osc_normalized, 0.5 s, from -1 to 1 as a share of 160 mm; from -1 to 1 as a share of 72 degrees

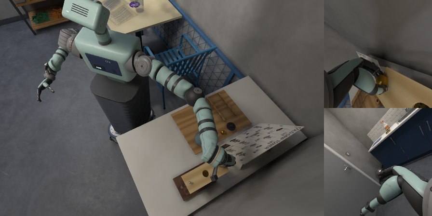R 297 -334 197, 67 73 -10, 69 -67 -28, 81, tips 13 -10 103, 18 89 104, 3 90 105. L 389 727 304, 0 0 -100, 43 -90 0, 25, tips 11 -19 105, 20 -56 105, 5 -56 105. Base. Camera 628 492 1115, -46 -13 -88, -31 95 3

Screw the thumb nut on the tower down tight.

[0.004, -0.005, -0.002, 0.000, 0.000, 0.000, -1.00, 0.000, 0.000, 0.000, 0.000, 0.000, 0.000, 0.000, 0.000, 0.000, -0.006, 0.002, -0.004, -0.004, -0.002, -0.499, 0.93, 0.016, -0.158, -0.068, -0.016, 0.084, -0.030, -0.003, 0.079, -0.035, 0.000, 0.000, 0.000]
